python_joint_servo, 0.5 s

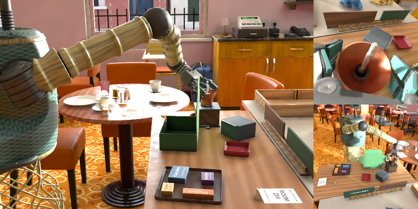R joints 113 2 50 79 -102 -95 -48, 897 -29 957, 40 -73 -55, -88 -48 -1, 97. Torso joints 581. Base. Camera 18 -1481 1408, 37 88 -29, 92 -39 -2
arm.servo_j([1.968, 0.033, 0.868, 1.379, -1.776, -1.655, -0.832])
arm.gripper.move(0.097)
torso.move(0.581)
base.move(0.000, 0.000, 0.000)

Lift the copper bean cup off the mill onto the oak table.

arm.servo_j([2.052, 0.052, 0.909, 1.382, -1.740, -1.696, -0.905])
arm.gripper.move(0.092)
